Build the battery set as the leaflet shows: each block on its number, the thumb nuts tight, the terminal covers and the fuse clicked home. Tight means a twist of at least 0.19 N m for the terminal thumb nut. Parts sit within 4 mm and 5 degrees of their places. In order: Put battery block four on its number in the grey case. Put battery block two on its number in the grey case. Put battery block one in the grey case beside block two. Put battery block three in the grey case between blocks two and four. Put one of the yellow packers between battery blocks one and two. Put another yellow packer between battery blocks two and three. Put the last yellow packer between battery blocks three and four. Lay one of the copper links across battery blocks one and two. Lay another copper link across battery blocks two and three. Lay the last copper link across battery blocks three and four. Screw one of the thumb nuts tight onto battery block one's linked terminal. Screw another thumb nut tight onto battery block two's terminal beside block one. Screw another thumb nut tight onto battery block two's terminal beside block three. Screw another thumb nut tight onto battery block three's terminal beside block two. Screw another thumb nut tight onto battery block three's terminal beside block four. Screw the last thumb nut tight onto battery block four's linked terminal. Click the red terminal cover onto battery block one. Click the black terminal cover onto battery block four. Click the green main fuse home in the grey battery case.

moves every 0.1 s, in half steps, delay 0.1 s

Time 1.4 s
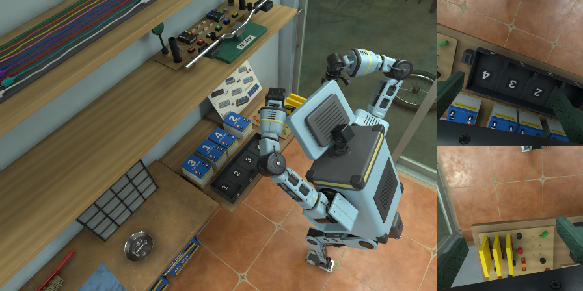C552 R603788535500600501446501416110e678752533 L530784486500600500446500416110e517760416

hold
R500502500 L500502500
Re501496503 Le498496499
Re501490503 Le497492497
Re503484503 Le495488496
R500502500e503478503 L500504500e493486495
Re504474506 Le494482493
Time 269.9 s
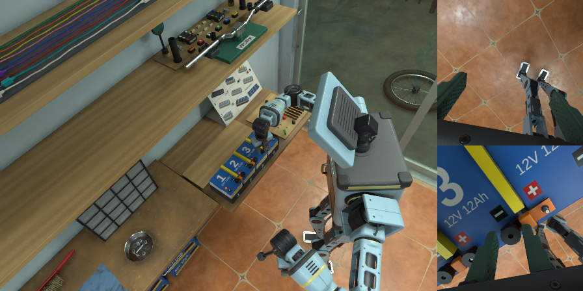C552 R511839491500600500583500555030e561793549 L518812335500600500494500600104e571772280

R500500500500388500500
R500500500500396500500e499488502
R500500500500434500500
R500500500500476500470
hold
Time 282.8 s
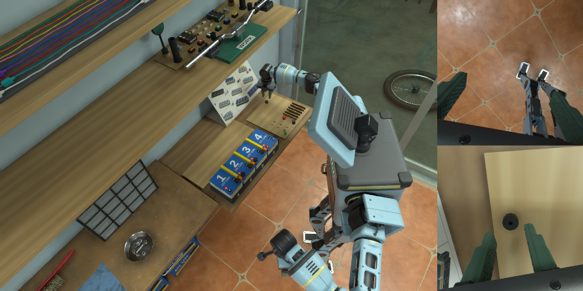C552 R530852612500600500587500450036e591788565 L518812335500600500494500600104e572772280

hold
R498500499500474500500
R499504497502446501500
R499520497502434501500
R500536500500436500500
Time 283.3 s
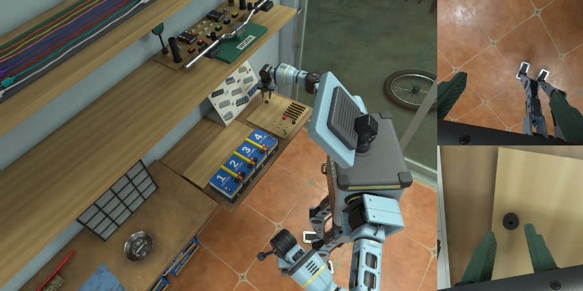C552 R530853611500600501597500474036e591789565 L518812335500600500494500600104e571772280

R500546500500460500500
R500542500500484500500
R500528500
R500508500500500500464
R500500500
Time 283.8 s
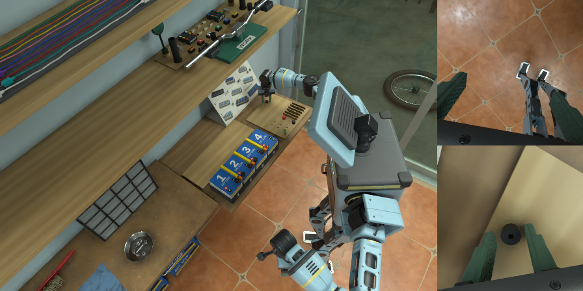C552 R530862611500600500600500500036e588793563 L518812335500600500494500600104e571772280

hold
hold
R500496500
R500476500
R500456500
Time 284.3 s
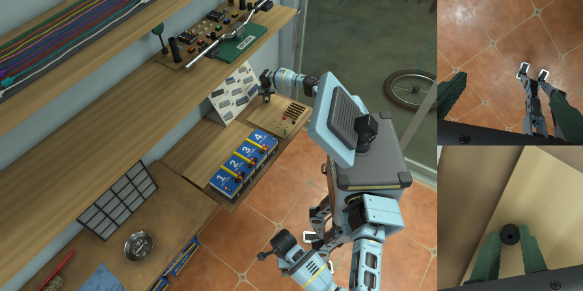C552 R530861611501600500600499500024e589793563 L518812335500600500494500600104e571772280

R502448501
R500454500
R500474500
R500492500
hold
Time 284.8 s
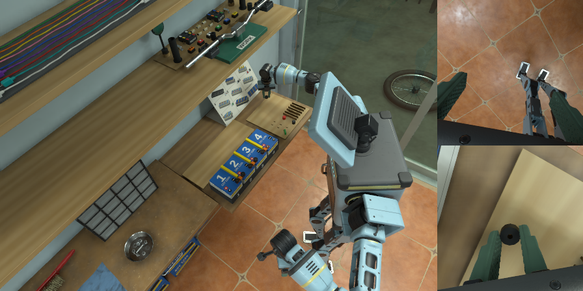C552 R530851611500600500600500500024e591789565 L518812335500600500494500600104e572772280

hold
R499482482499490502500
R497464460500476500500
R497450438500464500500
R495446422498454499500
R494450409498446499500
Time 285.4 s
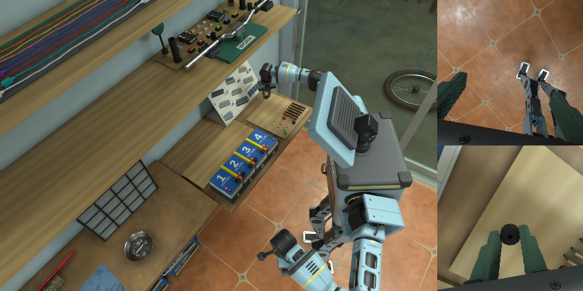C552 R529844604500600501599500516024e597785566 L518812335500600500494500600104e571772280

R492460402500442500500
R493472400500440500500
R492482397498438499500
R491492395498438499500
R492498393497438501500
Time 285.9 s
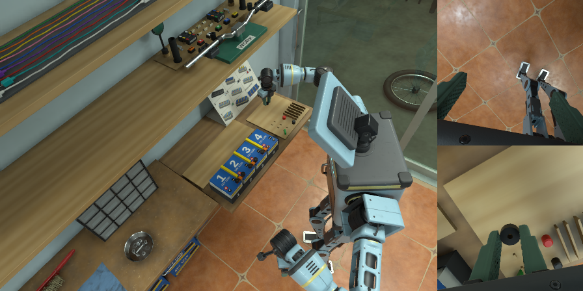C552 R527834578500600501576499564024e603782568 L518812335500600500494500600104e571772280

R492500393497438501500e487500499
R490500397500438500500e477502497
R489500394500436500500
R491498395500438500500
R493502396498438499500
